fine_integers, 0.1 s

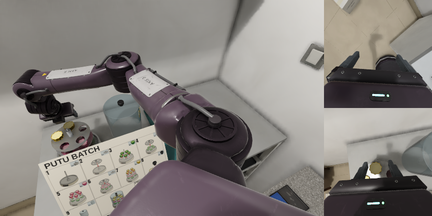R 674 -346 214, 36 -39 -85, -74 -67 0, 60. L 557 265 83, 10 0 -99, 0 -100 0, 110. Base. Head -66 45. Camera 91 -74 748, 28 -65 -70, -92 -40 1
67417,-34552,21351,25803,-11417,7420,6024,55743,26472,8341,31364,6,1634,11000,0,0,0,-11566,7794

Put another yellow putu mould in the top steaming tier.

66152,-38217,24765,26052,-11110,7281,6024,55712,26433,8362,31378,1,1642,11000,3,7,1,-11557,7796
